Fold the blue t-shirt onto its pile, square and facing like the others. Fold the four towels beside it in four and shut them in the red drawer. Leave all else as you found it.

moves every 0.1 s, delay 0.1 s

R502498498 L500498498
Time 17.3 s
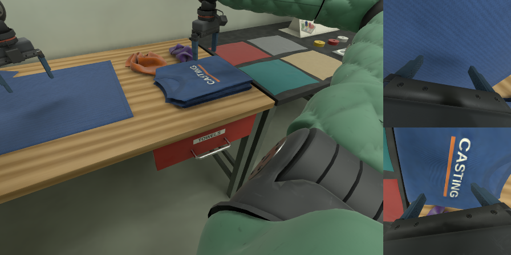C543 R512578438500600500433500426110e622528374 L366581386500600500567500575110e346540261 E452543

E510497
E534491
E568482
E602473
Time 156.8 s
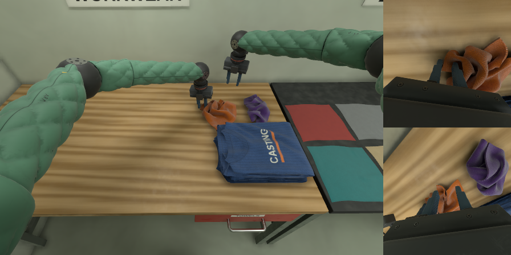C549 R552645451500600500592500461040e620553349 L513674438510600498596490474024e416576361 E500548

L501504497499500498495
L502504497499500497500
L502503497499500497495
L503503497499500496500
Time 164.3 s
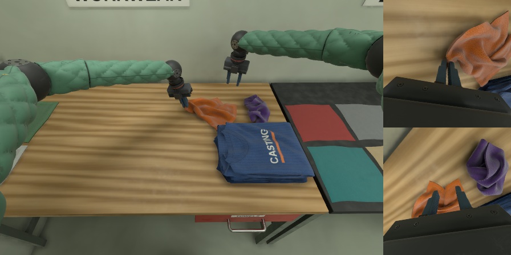C549 R552645451500600500592500461040e621553349 L491666431526597501593475475007e384573352 E500548

hold
hold
R497498500499504500500
R494499503499508499500
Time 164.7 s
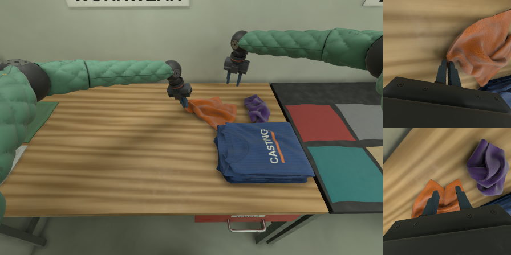C549 R552645451500600500592500461040e621553349 L491666431526597500593475475007e384573351 E500548

R490502505498512499500
R487505506498516499500
R487508506498518499500
R487509506498517498497e466515514
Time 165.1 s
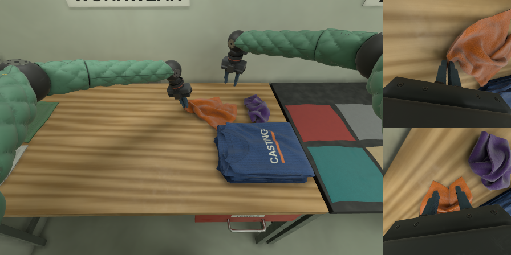C549 R549647453501600497585498447040e616554351 L491666431526597500593475475007e384573352 E500548

R488511505498517498497e466515513
R487513504499517498497e467515511
R488515502500517498500
R487517501500517499500
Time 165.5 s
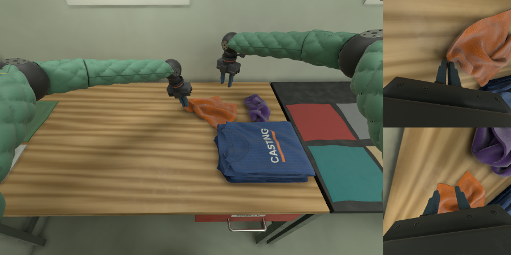C549 R544651456502600494569495428037e608556355 L491665431526597500593475475007e384572351 E500548

R488519500500517499500
R487520501500517499500
R487525500500517499500
R488530499500516499500e468528506
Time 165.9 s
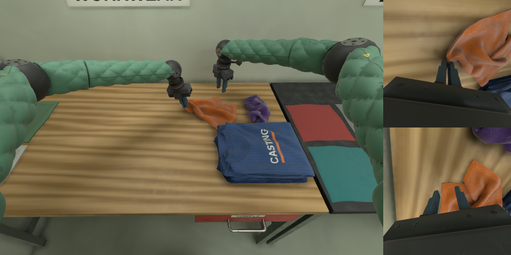C549 R538660457502600493549493413037e601562357 L491665431526597500593475475007e384572351 E500548

R490526498501513499500e470523506
R493520498501510499500
R496511499
R499509498
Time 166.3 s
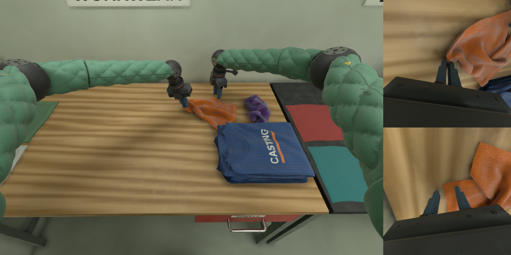C549 R534671457502600493531493405037e595568358 L491666430526597500593475475007e384572351 E500548

R501507499
R501506498500500500496
hold
R501502496499500499491
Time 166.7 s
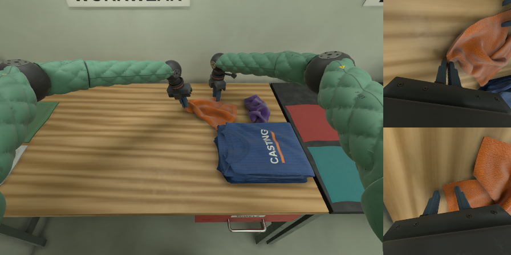C549 R534675457502600493530493405037e594571358 L491666431526597500593475475007e384573351 E500548

R501502496
R501502496499500500496
R502502495498500500500
R502502495498500499495
